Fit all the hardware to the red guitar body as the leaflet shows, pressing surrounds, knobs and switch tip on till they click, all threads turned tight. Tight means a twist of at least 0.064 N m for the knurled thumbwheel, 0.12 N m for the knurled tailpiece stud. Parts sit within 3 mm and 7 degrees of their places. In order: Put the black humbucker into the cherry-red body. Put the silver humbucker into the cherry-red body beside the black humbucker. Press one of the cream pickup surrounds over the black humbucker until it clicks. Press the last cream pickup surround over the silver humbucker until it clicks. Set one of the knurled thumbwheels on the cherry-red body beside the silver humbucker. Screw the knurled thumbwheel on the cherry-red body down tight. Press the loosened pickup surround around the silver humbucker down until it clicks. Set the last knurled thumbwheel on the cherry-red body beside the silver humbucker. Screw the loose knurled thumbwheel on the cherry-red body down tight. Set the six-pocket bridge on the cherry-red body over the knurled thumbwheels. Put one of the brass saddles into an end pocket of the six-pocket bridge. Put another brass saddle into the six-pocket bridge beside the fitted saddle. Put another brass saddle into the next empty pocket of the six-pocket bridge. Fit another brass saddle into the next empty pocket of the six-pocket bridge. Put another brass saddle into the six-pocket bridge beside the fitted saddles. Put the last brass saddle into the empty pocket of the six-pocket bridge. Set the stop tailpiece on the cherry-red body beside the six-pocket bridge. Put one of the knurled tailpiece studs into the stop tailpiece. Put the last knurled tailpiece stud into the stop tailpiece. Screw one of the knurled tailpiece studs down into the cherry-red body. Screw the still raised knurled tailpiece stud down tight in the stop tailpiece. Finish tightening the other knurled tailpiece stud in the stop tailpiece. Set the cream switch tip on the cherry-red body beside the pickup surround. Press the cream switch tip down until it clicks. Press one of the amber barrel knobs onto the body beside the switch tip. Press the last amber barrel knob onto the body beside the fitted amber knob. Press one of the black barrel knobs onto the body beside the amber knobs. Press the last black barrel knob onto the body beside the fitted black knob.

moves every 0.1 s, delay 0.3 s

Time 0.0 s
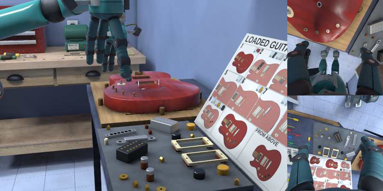C517 R476534412501600500452501588126t500425646i512574647m488574647e436489350 L475557496500600501549500413126t500575645i512426647m488426647e419513543

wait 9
Rt500501500i500499500m500499500
Rt500509500i500491500m500491500 L497500503
R500499500t500512500i500488500m500488500 L492499507
Rt500511499i500489499m500489499 L485499513
Rt500508499i500490499m500490499 L479498519
Rt500506500i500489500m500489500 L472497527
Rt500506500i500488500m500488500 L466497532
Rt500506500i500488499m500488499 L462496535
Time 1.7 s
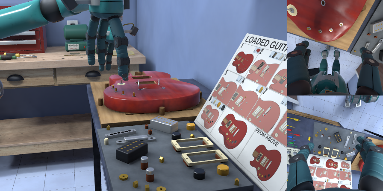C517 R476534412501600500452500588108t500437646i512562647m488562647e436489350 L472557499501600501549500413126t500575645i512426647m488426647e417513547

Rt500507500i500488494m500488494 L461496536
Rt500508500i500487488m500487488 L461496536
Rt500509499i500489486m500489486 L461497535
Rt500509495i500496493m500496493 L462496535e457497528
Rt500509491i500498495m500498495 L462496536
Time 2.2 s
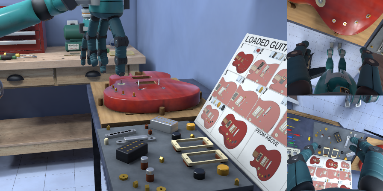C517 R476534412501600500452500588080t500447646i512543645m488543645e436489350 L453555516501600501549500413126t500575645i512426647m488426647e401513567

Rt500510489 L462496536
Rt500505493 L461496535
Rt500503495 L462496535
Rt500502496 L462497536
Rt500503500i500498500m500498500 L462496536
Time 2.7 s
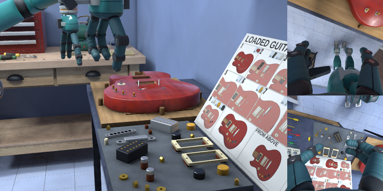C517 R476534412501600500452500588053t500462637i512532631m488532631e436489350 L432553535501600500549500413126t500575645i512426647m488426647e376513582

Rt500505501i500495499m500495499 L462496535
Rt500501498i500501500m500501500 L462496535
Ri500502500m500502500 L461496536
L461496536
L463496535
